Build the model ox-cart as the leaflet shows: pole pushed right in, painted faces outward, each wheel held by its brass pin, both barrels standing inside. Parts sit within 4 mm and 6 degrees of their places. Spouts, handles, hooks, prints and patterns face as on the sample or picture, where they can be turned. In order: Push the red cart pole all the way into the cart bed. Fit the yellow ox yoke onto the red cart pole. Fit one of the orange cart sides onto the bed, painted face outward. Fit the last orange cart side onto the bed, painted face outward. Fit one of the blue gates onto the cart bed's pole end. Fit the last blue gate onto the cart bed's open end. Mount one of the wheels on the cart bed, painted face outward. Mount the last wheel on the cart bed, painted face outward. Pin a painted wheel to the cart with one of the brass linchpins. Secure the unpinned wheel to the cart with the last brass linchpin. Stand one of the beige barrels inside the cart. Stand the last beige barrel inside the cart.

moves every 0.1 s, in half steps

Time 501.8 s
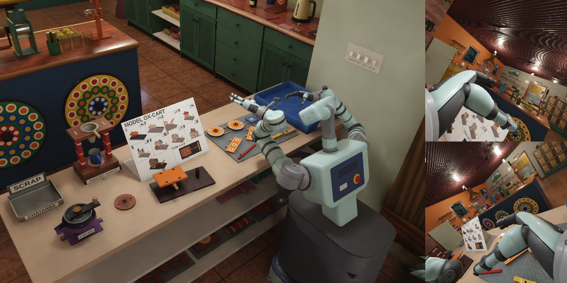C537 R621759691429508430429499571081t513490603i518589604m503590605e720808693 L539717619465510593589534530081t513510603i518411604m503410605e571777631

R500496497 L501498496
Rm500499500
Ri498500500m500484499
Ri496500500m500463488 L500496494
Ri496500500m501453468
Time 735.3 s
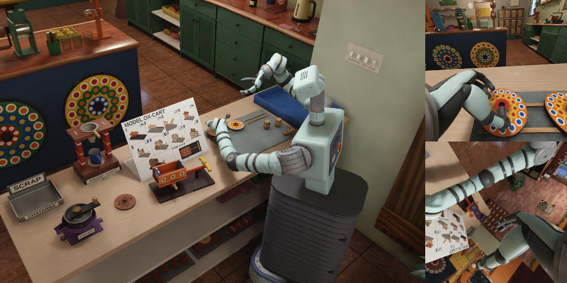C537 R543718650408536515494525403072t512497604i518581605m504581606e609741713 L515810694536575556584500446025t513487591i513435591m505463562e537782584

R498496493
hold
L501496496
R503498497
hold
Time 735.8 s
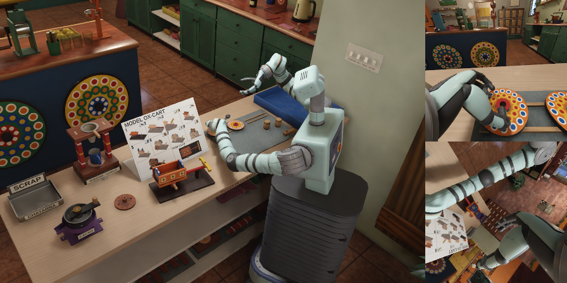C537 R543718649408536515494525403072t512497604i518581605m504581606e608741712 L514811694536575556584500446025t513487591i513435591m505463562e537783584

L506504502
L510514506
L510522506
L510524506
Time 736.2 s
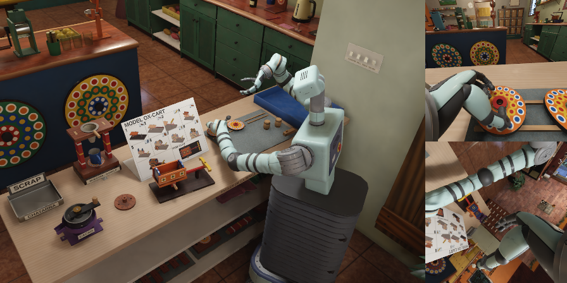C537 R543718649408536515494525403072t512497604i518581605m504581606e608741713 L516814695536575556584500446025t513487591i513435591m505463562e539783586

L507518504
L504510501
L503502500
hold
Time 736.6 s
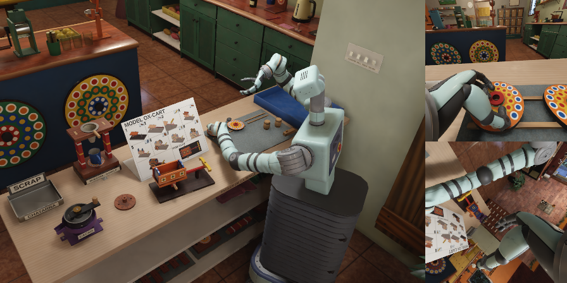C537 R543718649408536515494525403072t512497604i518581605m504581606e608741713 L517817696536575556584500446025t513487591i513435591m505463562e540784587

hold
Lt500498500i500502500
Lt500495500i500505500
hold
Li500505500
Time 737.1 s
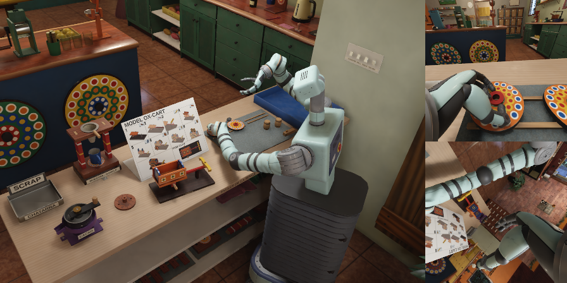C537 R543718649408536515494525403072t512497604i518581605m504581606e608741713 L517818697536575556584500446019t514483591i514439591m505463562e541784587

Lt500498500i500505500
Li500499500
Lt500497500i500499500
Lt500496500
Lt500496500
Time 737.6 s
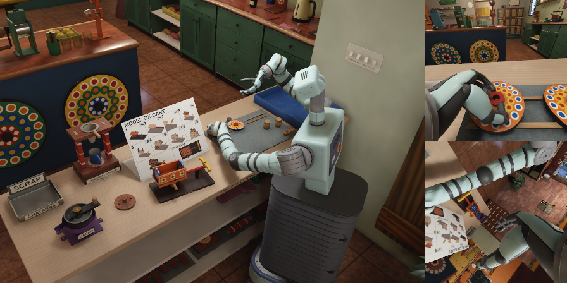C537 R543718649408536515494525403072t512497604i518581605m504581606e608741713 L517818697536575556584500446017t514481591i514440592m505463562e541784587

hold
Lt500498499i501504499m500500499
Lt500496498i501508498m500500497
Lt500493497i501510496
L503486497i501508497m500500497
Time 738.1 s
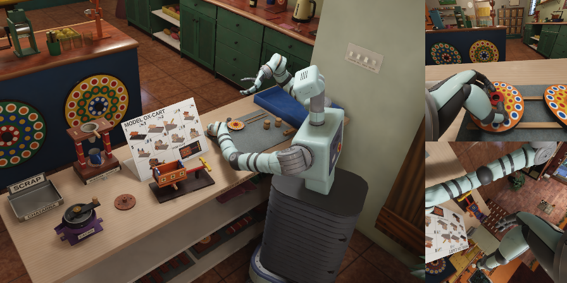C537 R543718649408536515494525403072t512497604i518581605m504581606e608741713 L516818697536575556584500446014t514479590i514442591m505463560e541784587

L503474497t501491497i502509497m500500497
L501466496t501494498i501505498
L503466497t501495498m500500497
L503472497i500505498
